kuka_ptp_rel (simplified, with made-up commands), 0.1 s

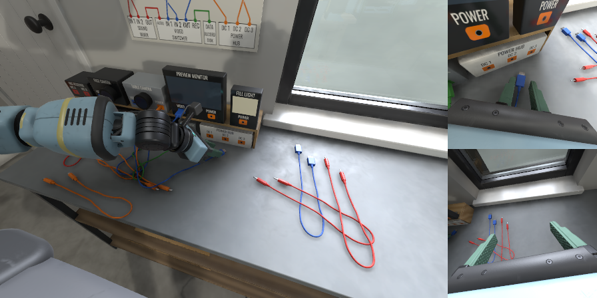R joints 129 79 -63 129 81 -79 42, 505 -343 264, 69 11 -71, 15 -99 -1, 110. L joints 121 55 -100 116 54 -40 39, 586 163 36, 57 -43 -70, -62 -79 -1, 29. Torso joints 272. Base. Head 17 46. Camera 231 24 429, 67 21 -72, 29 -96 0

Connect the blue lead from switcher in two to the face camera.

L: PTP_REL {A1 -0.17, A2 -0.14, A3 -0.06, A4 -0.29, A5 0.20, A6 0.18, A7 -0.15}
L: GRIP(36.2)
